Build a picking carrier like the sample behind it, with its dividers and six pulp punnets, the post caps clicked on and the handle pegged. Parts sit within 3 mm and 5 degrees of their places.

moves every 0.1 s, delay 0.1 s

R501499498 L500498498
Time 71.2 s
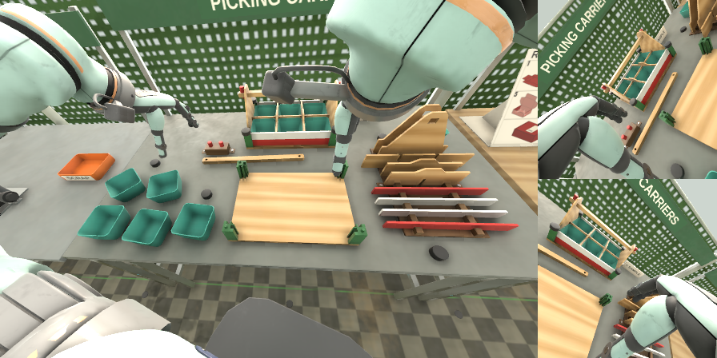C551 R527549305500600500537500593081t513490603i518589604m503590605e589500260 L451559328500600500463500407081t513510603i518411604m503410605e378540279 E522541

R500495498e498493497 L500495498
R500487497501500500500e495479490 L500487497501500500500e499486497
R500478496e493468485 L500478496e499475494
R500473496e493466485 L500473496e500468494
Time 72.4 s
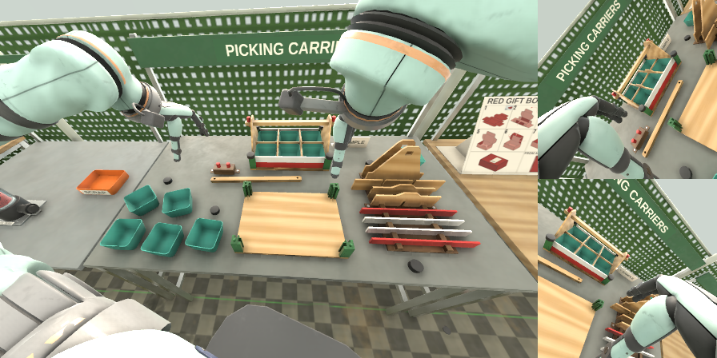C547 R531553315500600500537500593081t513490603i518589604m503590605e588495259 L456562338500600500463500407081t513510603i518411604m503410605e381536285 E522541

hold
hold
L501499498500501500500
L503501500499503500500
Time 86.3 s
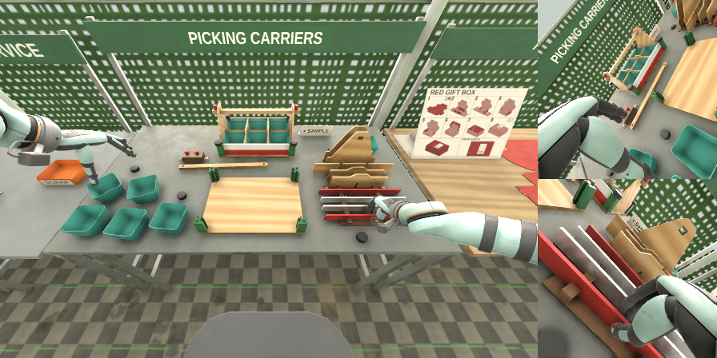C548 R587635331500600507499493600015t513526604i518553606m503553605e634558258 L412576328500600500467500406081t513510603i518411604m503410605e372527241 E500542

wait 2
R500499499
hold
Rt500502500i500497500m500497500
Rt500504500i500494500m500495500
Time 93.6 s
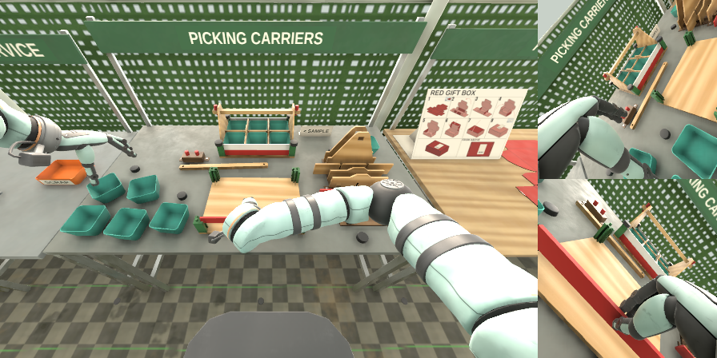C548 R489623321501600510496490599001t513532605i519546606m503546606e564578305 L412576328500600500466500406081t513510603i518411604m503410605e372527241 E500542

hold
hold
hold
R502499499
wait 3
R501502499
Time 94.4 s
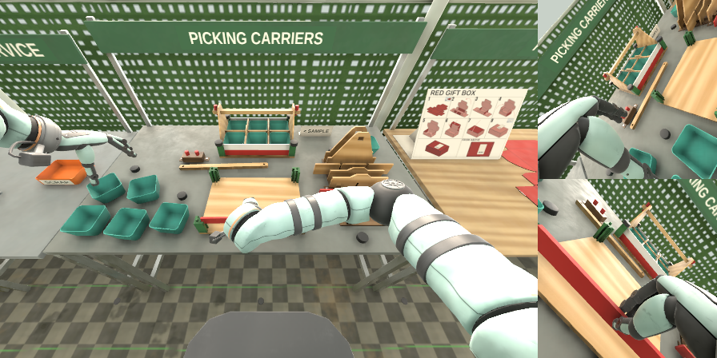C548 R489624321501600510496490599001t514532605i519546606m503546606e564578305 L412576328500600500466500406081t513510603i518411604m503410605e372527241 E500542

R501507499
R501512499
R501514499499500501500
R501515498
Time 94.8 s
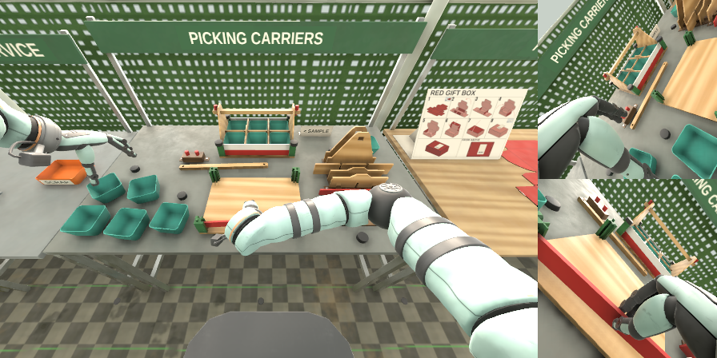C548 R489629321501600509496491600001t514532605i519546606m503546606e564581304 L412576328500600500467500406081t513510603i518411604m503410605e373527241 E500542

R501515499
R501512499e499503498
R501509498e499501499
R501504498
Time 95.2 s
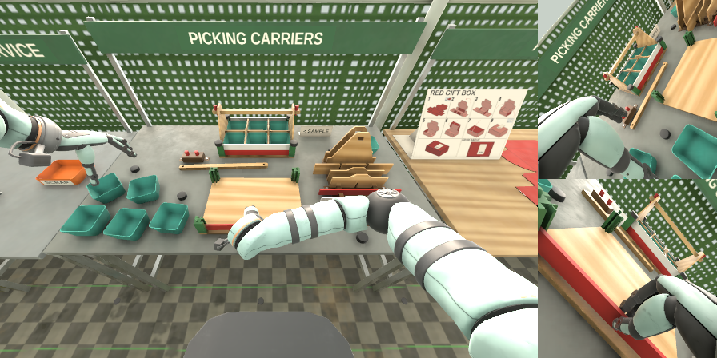C548 R489636321501600509496491600001t514532604i519546606m503546606e564583303 L412577329500600500466500406081t513510603i518411604m503410605e372527241 E500542

R501500499
hold
hold
Rt501505498i500497499m500497499
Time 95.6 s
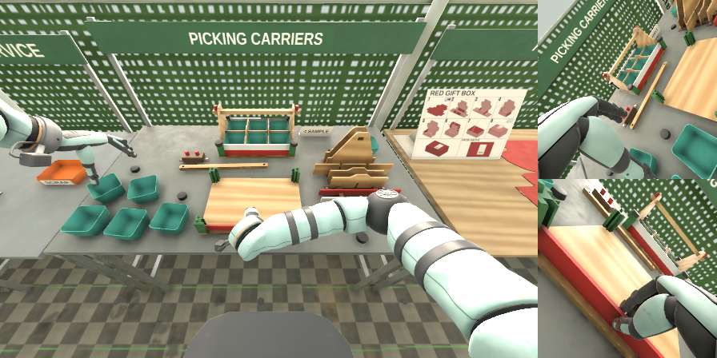C548 R489636321501600509496491600001t514532604i519546606m503546606e564583303 L412577329500600500467500406081t513510603i518411604m503410605e372527241 E500542

Rt500501500i500499500m500499500
Rt500499500i500501500m500501500
Rt500499500i500502500m500502500
Rt500498500i500503500m500503500
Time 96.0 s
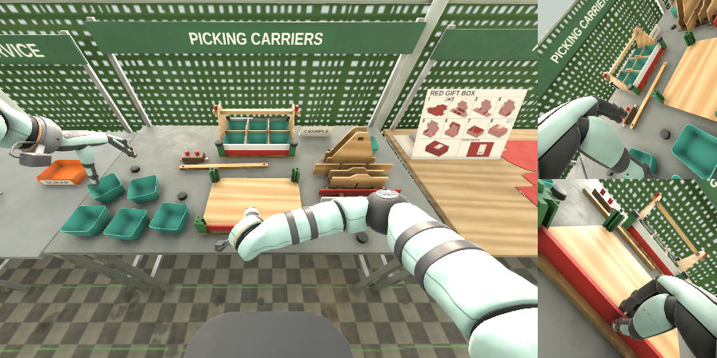C548 R489636321501600509496491600005t513530605i519548606m503548607e564583303 L412577329500600500467500406081t513510603i518411604m503410605e372527241 E500542

Rt500498500i500503500m500503500
Rt500494500i499506499m500506499
Rt500496500i499504499
Rm500503499
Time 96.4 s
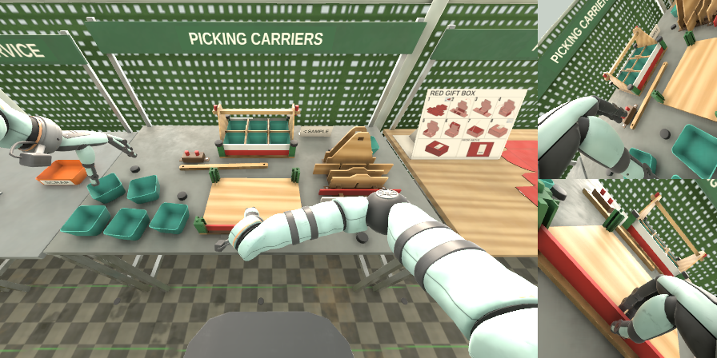C548 R489636321501600509496491600014t513526605i518553606m503553606e564583303 L412577329500600500466500406081t513510603i518411604m503410605e372527241 E500542

Rt499499500
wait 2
R501491499
R501482499
R502473499
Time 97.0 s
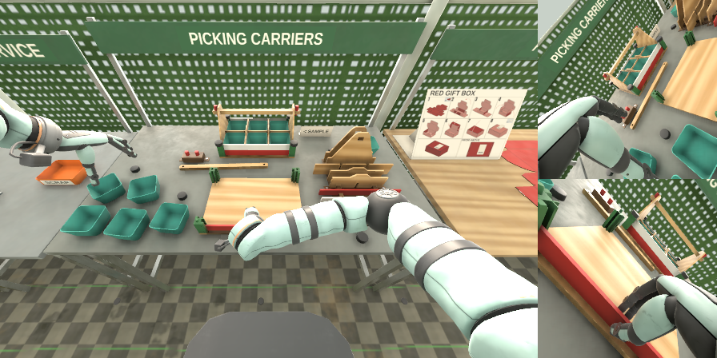C548 R489633321501600509496491600016t513525605i518554605m503554605e564582303 L412577329500600500466500406081t513510603i518411604m503410605e372527241 E500542

R505469501
R516475505501501501500
R529484509502501501500e528487503
R541491513502500500500
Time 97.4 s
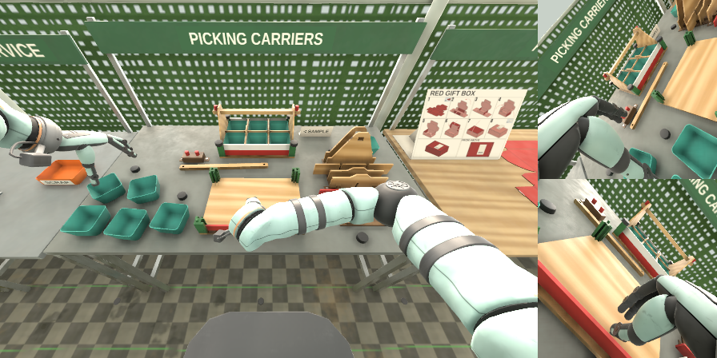C548 R494623323500600510497490599016t513525605i518554605m503554605e572577305 L412577329500600500466500406081t513510603i518411604m503410605e373527241 E500542

R548494516503500500500
R551496517503501500500
R550497517503501500500
R550496517503501500500e545484483
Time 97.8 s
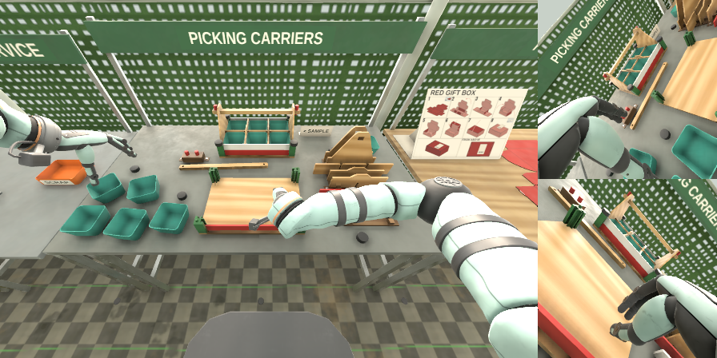C548 R515620331499599514497486599016t513525605i518554605m503554605e593572300 L412576328500600500466500406081t513510603i518411604m503410605e372527241 E500542

R550496517503501500500e542481481
R550497517503501500500
R550497516503501500500
R551496516503500500500
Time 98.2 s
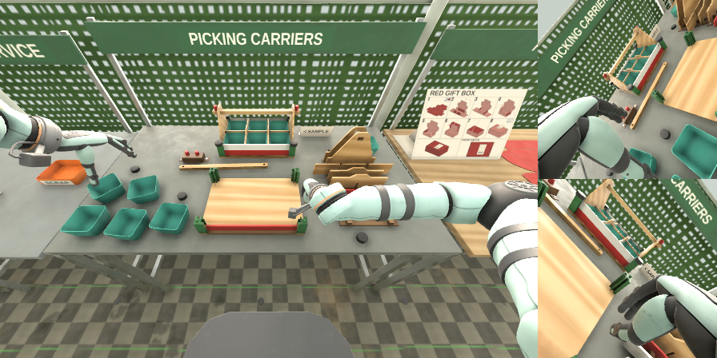C548 R537620339499598518498482598016t513525605i518554605m503554605e611565290 L412577329500600500467500406081t513510603i518411604m503410605e372527241 E500542

R551496517503500500500
R550496517503501500500e523482477
R549497517503501500500e520481478
R549496517503501500500
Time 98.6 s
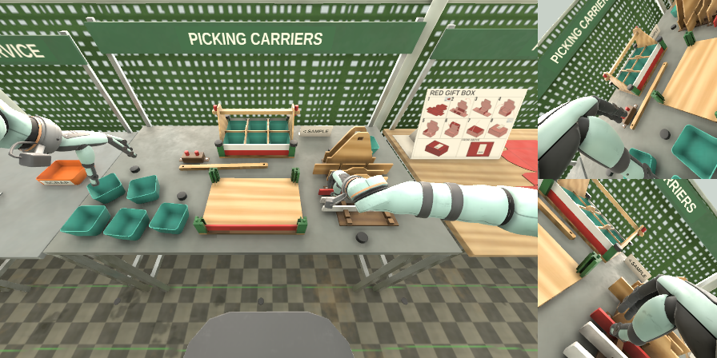C548 R559618347499597523499477597016t513525605i518554605m503554605e623556279 L412576329500600500466500406081t513510603i518411604m503410605e372527241 E500542

R549496517503501500500
R548496516503500500500
R544499514503500500500
R531510510
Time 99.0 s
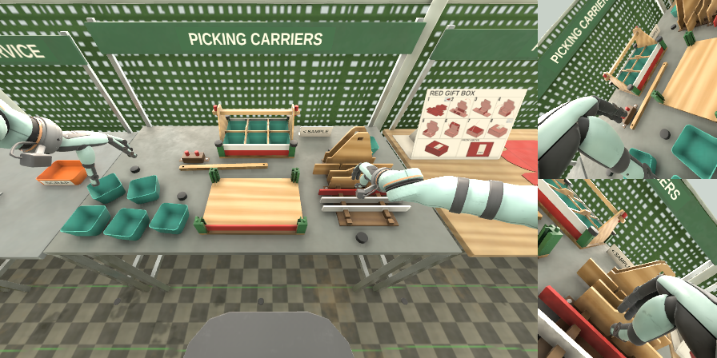C548 R580618356499596527499473596016t513525605i518554605m503554605e629552271 L412577329500600500466500406081t513510603i518411604m503410605e372527241 E500542

R517522505
R507528502
R502529500e495519506
R500523499
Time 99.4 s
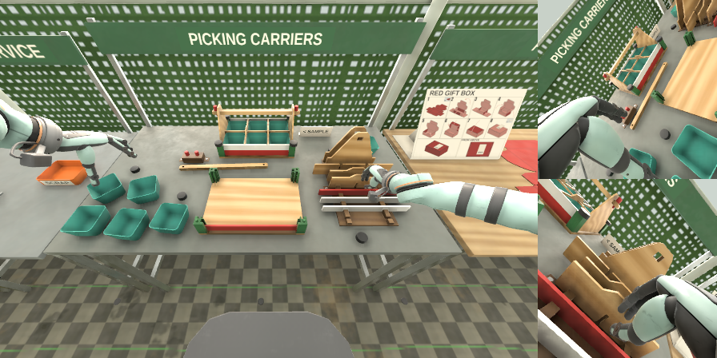C548 R587630358499596527500473596016t513525605i518554605m503554605e628559271 L412577329500600500467500406081t513510603i518411604m503410605e372527241 E500542

R499517498
R499512499
R500510499
R500505499
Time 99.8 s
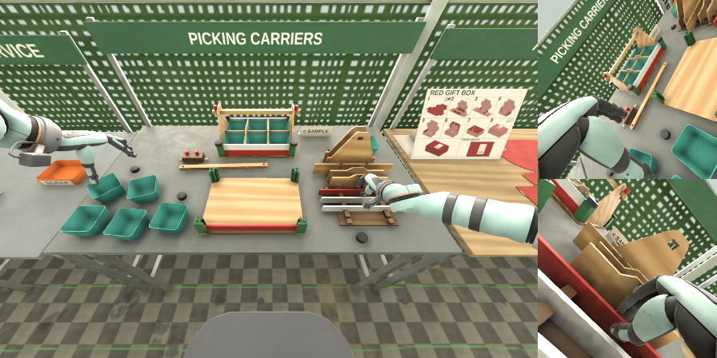C548 R587636358499596528500472596016t513525605i518554605m503554605e627564272 L412576329500600500466500406081t513510603i518411604m503410605e372527241 E500542

hold
hold
hold
Rt500506500i500495500m500495500
hold
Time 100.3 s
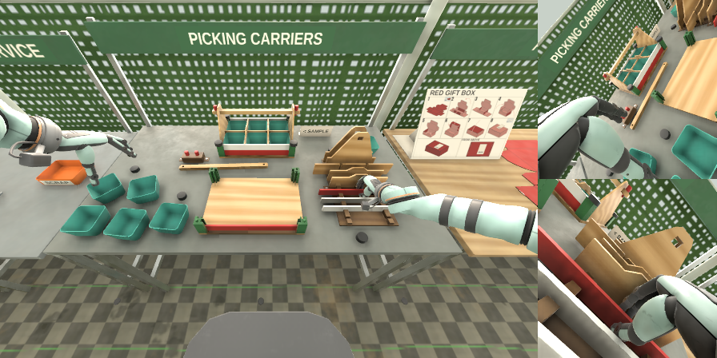C548 R587637358499596527500473596015t512526605i518553605m503554605e626564272 L412576329500600500466500406081t513510603i518411604m503410605e372527241 E500542

Rt500506500i500494500m500494500
Rt500506500i500494500m500494500
Rt500506500i500494500m500494500
Rt501503499i500497499m500498499
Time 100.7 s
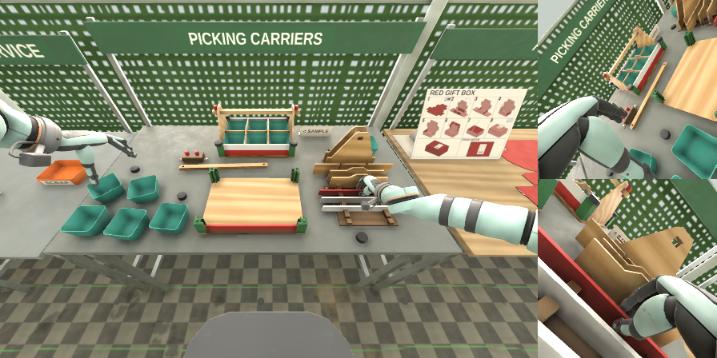C548 R587637358499596528500472596003t512532606i518547606m503547607e626564272 L412576329500600500467500406081t513510603i518411604m503410605e372527241 E500542

Rt501508496i499495497m500498497
Rt502512495i499493496m501497497
hold
Rt501510496
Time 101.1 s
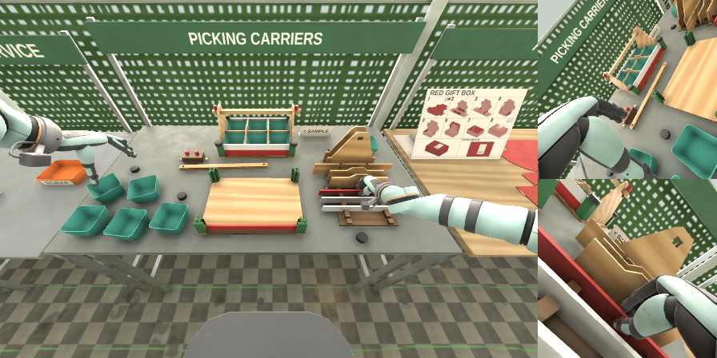C548 R587637358499596527500473596002t513533604i518547605m503548605e626564272 L412576329500600500466500406081t513510603i518411604m503410605e372527241 E500542

Rm500496498
hold
hold
hold
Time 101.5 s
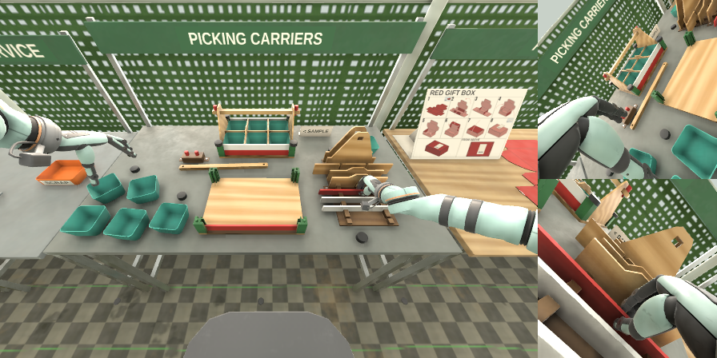C548 R587637358499596527500472596002t513533604i518547605m504548605e626564272 L412576329500600500467500406081t513510603i518411604m503410605e372527241 E500542

hold
R499498499
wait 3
Rt502510497i500494498
Rt503510497
hold
Ri499494498
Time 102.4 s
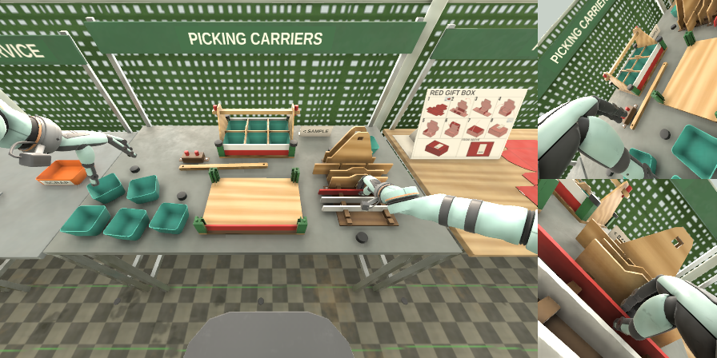C548 R587637358499596528500472596002t513533604i518547605m504548605e626564272 L412576329500600500466500406081t513510603i518411604m503410605e372527241 E500542

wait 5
R500491499
R500482499
R500475499
R500468499
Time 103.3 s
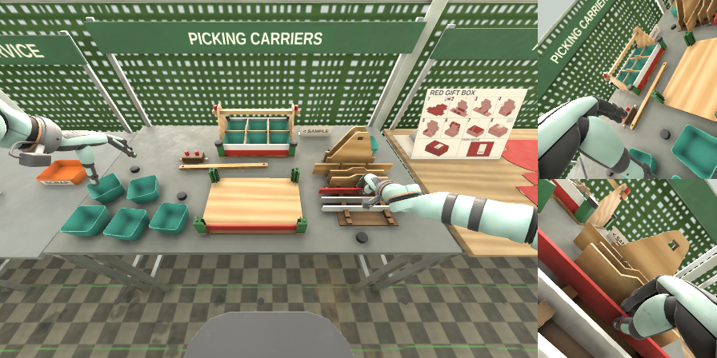C548 R587632358499596528500472596002t513533604i518547605m504547605e627560271 L412576329500600500467500406081t513510603i518411604m503410605e372527241 E500542

R498459500
R494453500e502471499
R481459502e496479508
R466472506499500500500e490492518
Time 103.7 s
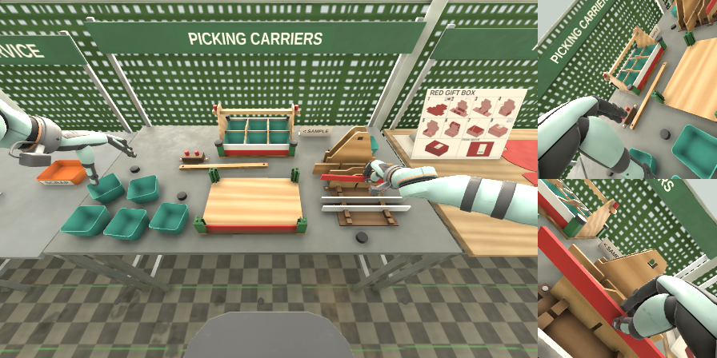C548 R584614358500596528500472596002t514533604i518547605m504547605e628549271 L412576329500600500467500406081t513510603i518411604m503410605e372527241 E500542

R455485508e483503528
R448493509499500499500
R447496509498500499500
R446496509
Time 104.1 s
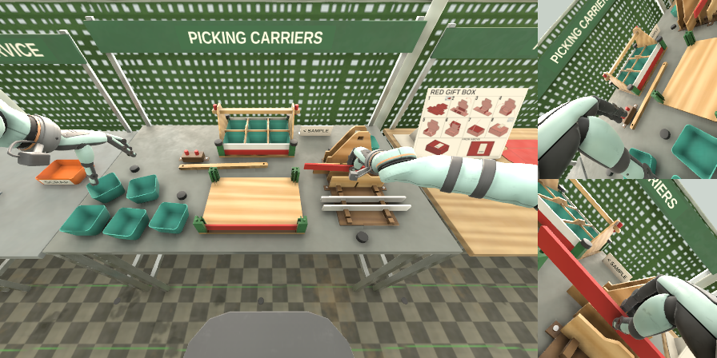C548 R564608362500597526500474597002t514533604i518547605m504547605e619552285 L412576328500600500467500406081t513510603i518411604m503410605e372527240 E500542

R446497508499500500500
R447497508499499500500e462507531
R447496509499499500500e459504529
R447496509499500500500e455505527
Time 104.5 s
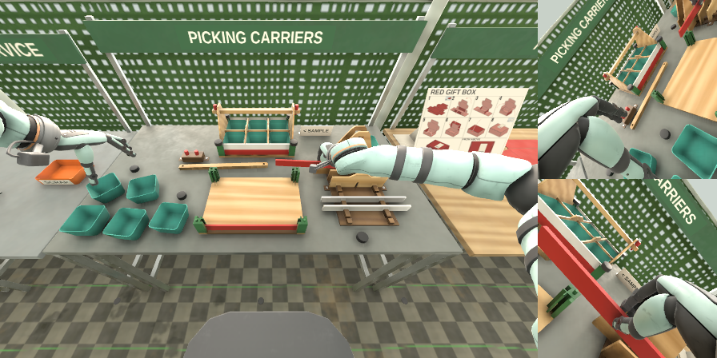C548 R540608366501597523499477597002t514533604i518547605m504547605e602556299 L412576328500600500467500406081t513510603i518411604m503410605e372527240 E500542

R447497509499500499500
R447496508499500499500
R447496508499499500500
R448496508499499500500
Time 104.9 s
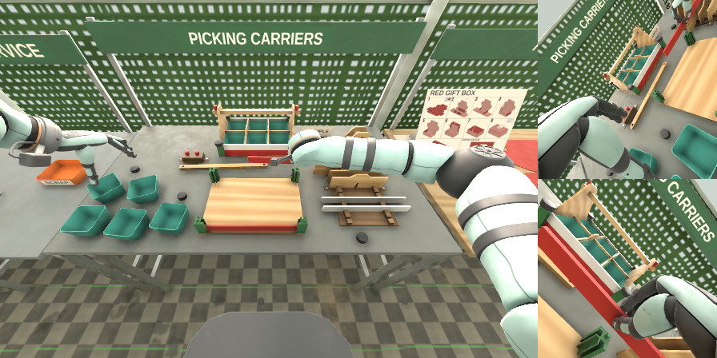C548 R516607370502598521499479598002t514533604i518547605m504547605e580558308 L412577328500600500467500406081t513510603i518411604m503410605e372527240 E500542

R449497508499500500500e446500509
R451498508499500500500e445499505
R462505507
R475513504
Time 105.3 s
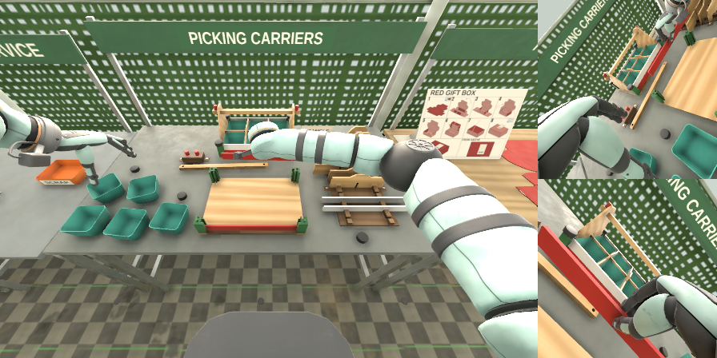C548 R493607374503598518498482598002t514533604i518547605m504547605e558559310 L412576328500600500467500406081t513510603i518411604m503410605e373527240 E500542

R489517501
R499516500
R502509499
R502502499
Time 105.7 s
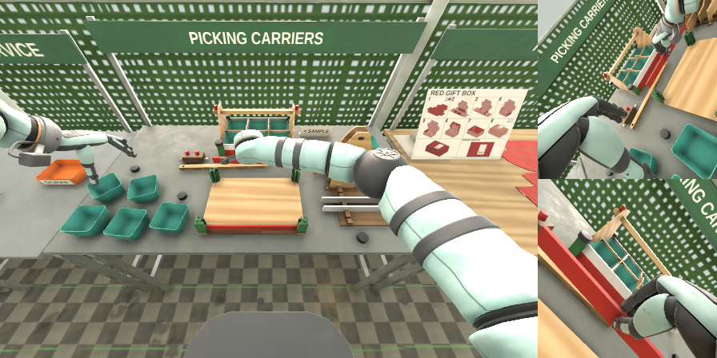C548 R488615375503598519498482598002t514533604i518547605m504547605e553563309 L412576328500600500466500406081t513510603i518411604m503410605e373527240 E500542

hold
hold
hold
hold
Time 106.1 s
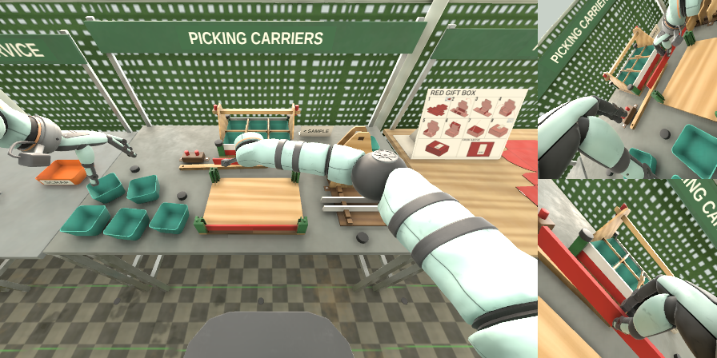C548 R488615375503598519498481598002t514533604i518547605m504547605e553563309 L412576328500600500467500406081t513510603i518411604m503410605e373527240 E500542

R502498499
R503498499
hold
hold
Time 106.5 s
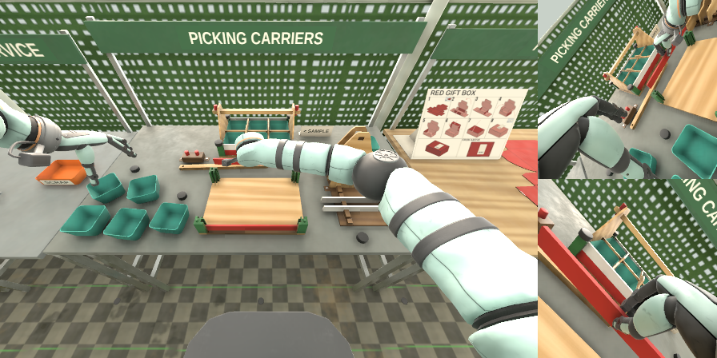C548 R489615375503598519498481598002t514533604i518547605m504547605e554563309 L412576328500600500466500406081t513510603i518411604m503410605e372527240 E500542

hold
R501501498497498500500
R501503498495496500500
R502503498494496500500
R502504498494496501500
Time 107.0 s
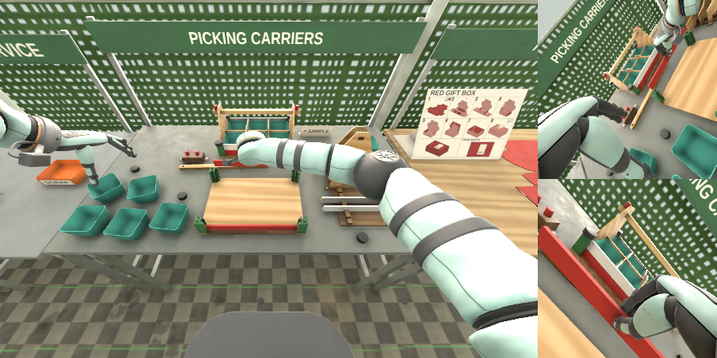C548 R489617375502599514494486599002t514533604i518547605m504547605e554563309 L412576328500600500467500406081t513510603i518411604m503410605e373527240 E500542

R501505498
R501505499499499500500
R501505499
R501504498
